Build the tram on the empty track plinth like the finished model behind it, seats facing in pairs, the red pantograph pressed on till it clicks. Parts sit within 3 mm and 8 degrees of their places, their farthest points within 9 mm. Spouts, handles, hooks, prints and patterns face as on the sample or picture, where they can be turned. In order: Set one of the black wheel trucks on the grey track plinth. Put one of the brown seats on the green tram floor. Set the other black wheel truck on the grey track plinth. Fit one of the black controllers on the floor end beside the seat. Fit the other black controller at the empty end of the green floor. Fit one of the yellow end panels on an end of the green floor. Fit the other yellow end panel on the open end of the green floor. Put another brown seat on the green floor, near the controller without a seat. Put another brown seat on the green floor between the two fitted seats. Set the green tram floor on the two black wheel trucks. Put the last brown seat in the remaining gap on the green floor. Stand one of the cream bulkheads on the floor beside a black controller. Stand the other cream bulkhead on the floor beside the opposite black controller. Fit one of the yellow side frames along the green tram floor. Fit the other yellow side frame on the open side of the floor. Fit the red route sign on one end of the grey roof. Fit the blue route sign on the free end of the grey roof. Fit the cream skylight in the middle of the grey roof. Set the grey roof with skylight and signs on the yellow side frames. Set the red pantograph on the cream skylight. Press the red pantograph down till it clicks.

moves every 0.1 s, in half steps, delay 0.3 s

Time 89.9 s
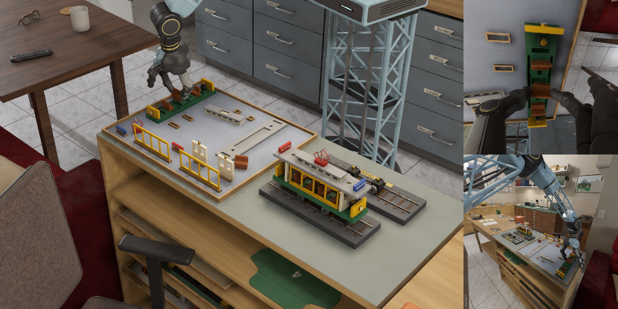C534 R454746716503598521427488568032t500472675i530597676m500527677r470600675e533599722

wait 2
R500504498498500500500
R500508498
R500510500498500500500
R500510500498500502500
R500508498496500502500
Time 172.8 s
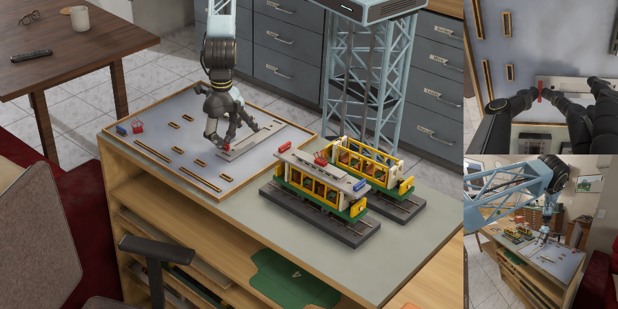C534 R492747643500600501569499573002t500485675i530596676m500510678r470608671e506615738

hold
hold
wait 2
R502504500502500498500
R502506498502500496500
R502508498502500496500
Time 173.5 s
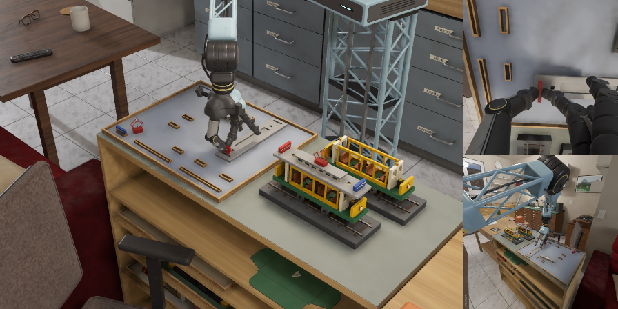C534 R493750643500600500569500573002t500485675i530595676m500510678r470608671e506616737

R500508500
R502510500
R502510498
R500510500
R500510502
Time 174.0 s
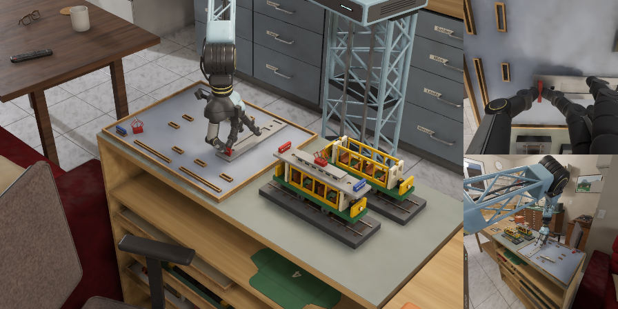C534 R493751643502600502569497573002t500485675i530595676m500510678r470608671e506618737

hold
hold
hold
Rt500509496m500483492
R498502500t500503499m500494498
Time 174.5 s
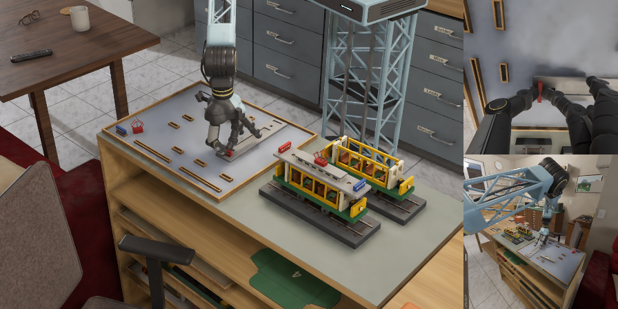C534 R493753643502600502569497573002t500485675i530595676m500510678r470608671e506619736

Rt500499500m500501500
hold
Rt500499500
R500500500t500499500m500500499
R500494500t500497500m500502500
R500488500t500492500i500510495m500509500r500506496
R498470502t500489500i500517491m500512500r500507495
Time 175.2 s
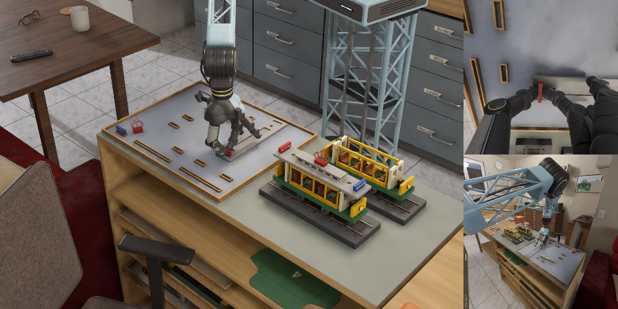C534 R493753643502600502569497573005t500483675i530595676m500512678r470608671e506620736

R492454504t500488501i500520488m500513500
R464444516500506500500t500488500i500516489m500512500r500506496
R432450527500518500500t500488500i500513490m500511500r500505496
R406466539500538500500t500488500i500509493m500511500r500506495
R394482543500558500500t500488500m500511500r500509493e474500536
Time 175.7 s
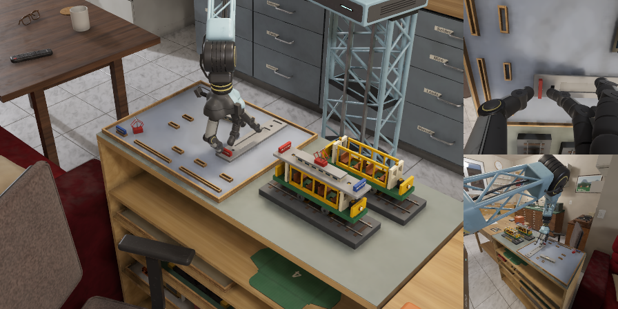C534 R492748643502600502569497572027t500473676i530610668m500523678r470613667e506616738

R394492543500568500500t500488500i500502498m500511500
R390494545500570500500t500492500
R392496545500570500500t500496500i500501499
R392496545500570500500t500499500r500502498
R392496543502570500500
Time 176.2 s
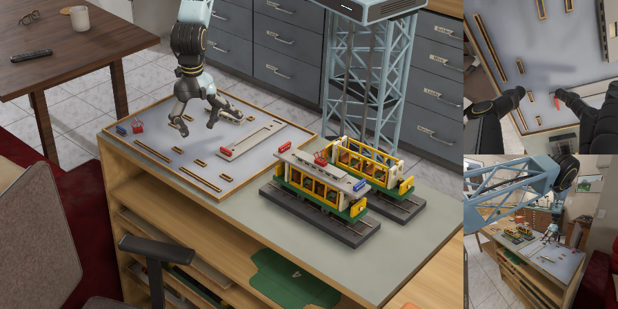C534 R473740651502600501588498548058t500458676i530624658m500539678r470622659e501613747

R390496545502570500500t500501500
R392496543500570502500
R392502545500570502500
R396508543500566502500
R400518541500560502500
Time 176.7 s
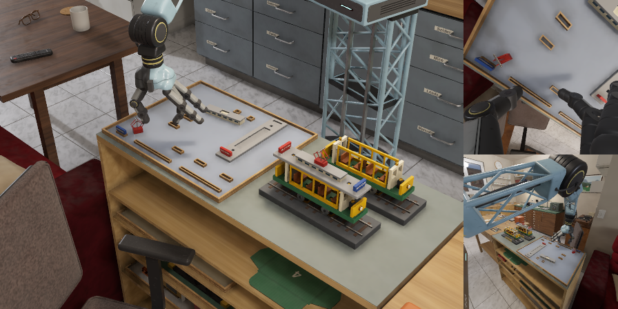C534 R442739664503600499598497481068t500453676i530625657m500544678r470623659e496618751

R418528533500542502500
R438536525500524500500
R464536516
R484532508
R496518502
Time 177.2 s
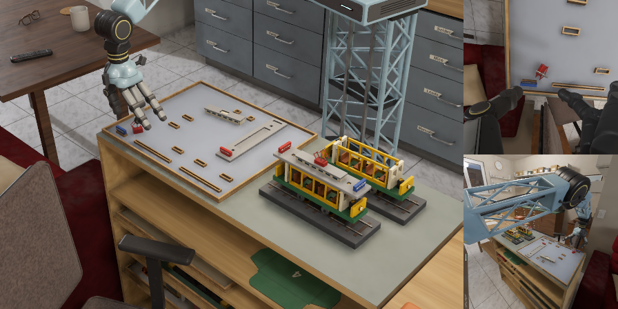C534 R419741674502600498576497435068t500453676i530625657m500544678r470623659e492630752

R498510500
R498506500
R500504500
hold
hold
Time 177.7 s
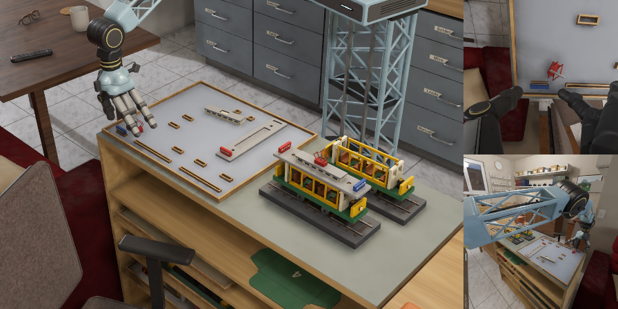C534 R412748677502600498571497430068t500453676i530625657m500544678r470623659e490638751

hold
R502506502t500502500m500498500r500502498
R502514502502500502500t500505500m500495500
R500520502t500505500m500495500
R500520500t500505500m500495500
R500516502t500505500m500495500
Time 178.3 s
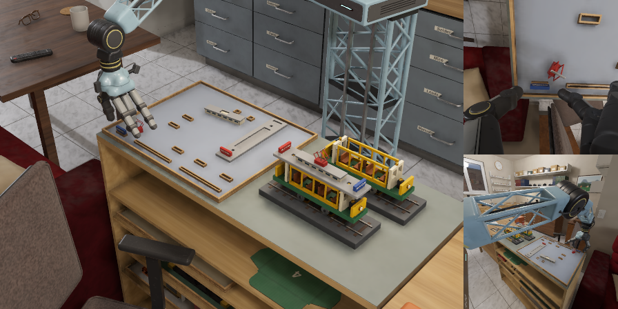C534 R412749677502600498572497430067t500453676i530625657m500544678r470623659e490638751

R500510500t500505500m500495500
R500506500t500505500m500495500
Rt500505500m500494500
Rt500505500m500494500
Rt500505500m500494500
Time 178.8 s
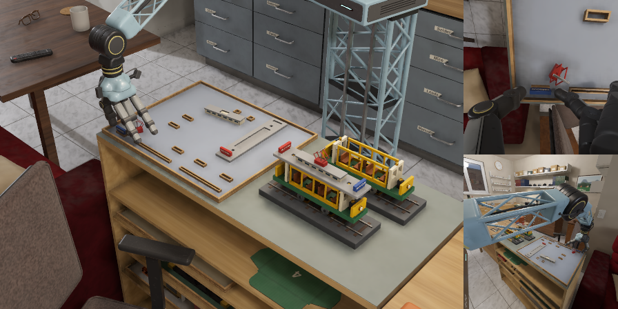C534 R412753677501600498572498430053t500460676i530625657m500537678r470622660e490640751

Rt500505500m500494500
Rt500502500m500496499
Rt500508498i500496504m500488496r500500499
Rt500513496i500493506m500480493r500496503
Rt500515495i500493506m500478492r500493505
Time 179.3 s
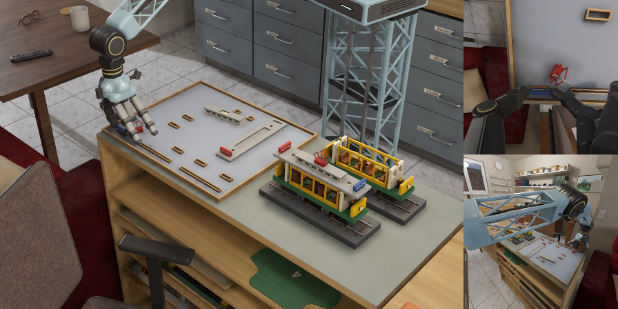C534 R412754677501600499572498430041t500466676i530625657m500530679r470622660e490641750

Rt500516495i500492506m500477492r500494505
R500496500t500515496i500492506r500496503
R502480500i500492506
R504458500i500492505r500498501
R514428502i500492505
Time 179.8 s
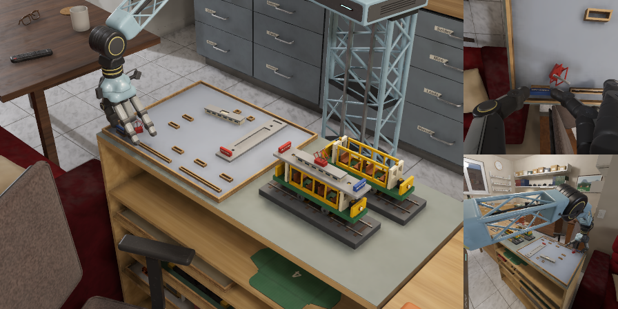C534 R412754677501600499572498430038t500467676i530617664m500529678r470611668e490641750

R530412502i500494504r500498501
R558416505i500493504r500496502
R582432507500500498500i500496502r500495503e524392534
R600452509498500496500r500495503
R608468509i500498501r500495502
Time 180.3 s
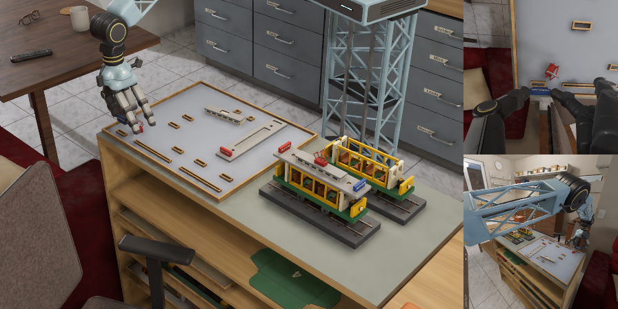C534 R414744677501600498572498430038t500467676i530606671m500529678r470608670e491629753

R614484511
R616492507500498496500i500497501r500497501
R614500509498498496500r500495502
R612504511
R614508511498500496500i500497501
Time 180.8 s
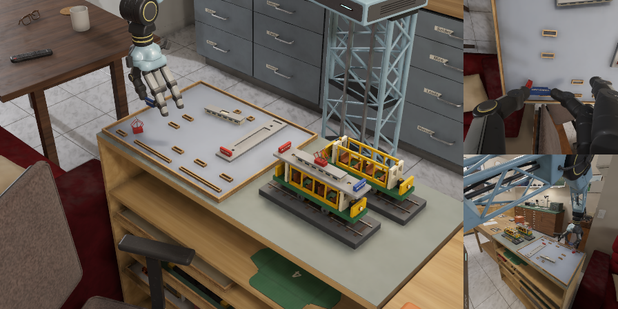C534 R440730679501600497572497430038t500467676i530600675m500529678r470600674e499603760

R614510509
R614514509
R612514509498498496500
R612516509
R612516509
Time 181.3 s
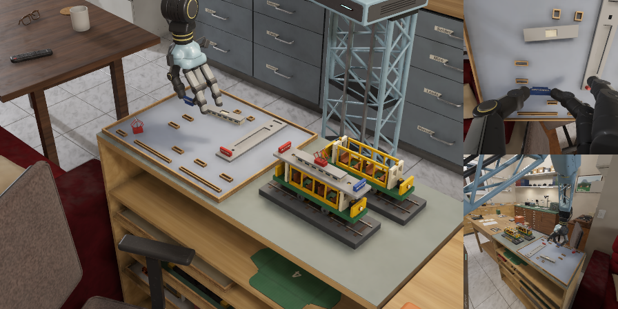C534 R466731681503600496572495431038t500467676i530596676m500529678r470595676e509588761

R614516509500500496500
R614516509
R610516511498498496500
R610516511
R606520511
